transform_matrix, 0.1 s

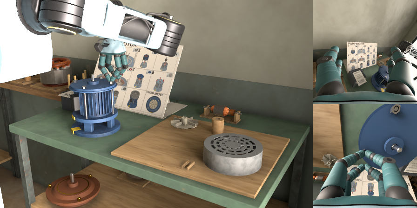R 438 -49 192, -1 0 -100, -11 99 0, 0, tips 19 -6 131, 19 6 131, -19 5 131, -19 -6 130. L 411 366 404, 80 -60 -7, -55 -77 31, 112, tips 19 66 131, 19 -66 131, -19 -66 131, -19 66 131. Base. Camera -441 -784 472, 80 51 -32, 54 -84 -1
right matrix: -0.994 -0.112 -0.007 0.438 -0.112 0.994 -0.004 -0.049 0.008 -0.003 -1.000 0.192; gripper: 0.000; thumb: 0.019 -0.006 0.131; index: 0.019 0.006 0.131; middle: -0.019 0.005 0.131; ring: -0.019 -0.006 0.130
left matrix: 0.243 -0.554 0.797 0.411 0.211 -0.771 -0.600 0.366 0.947 0.314 -0.070 0.404; gripper: 0.112; thumb: 0.019 0.066 0.131; index: 0.019 -0.066 0.131; middle: -0.019 -0.066 0.131; ring: -0.019 0.066 0.131
base: 0.000 0.000 0.000

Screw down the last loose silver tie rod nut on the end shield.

right matrix: -0.988 -0.156 -0.001 0.438 -0.156 0.988 0.000 -0.048 0.001 0.000 -1.000 0.191; thumb: 0.018 0.004 0.126; index: 0.019 -0.010 0.123; middle: -0.019 -0.010 0.122; ring: -0.019 0.008 0.122
left matrix: 0.244 -0.553 0.796 0.412 0.210 -0.772 -0.600 0.367 0.947 0.313 -0.072 0.404
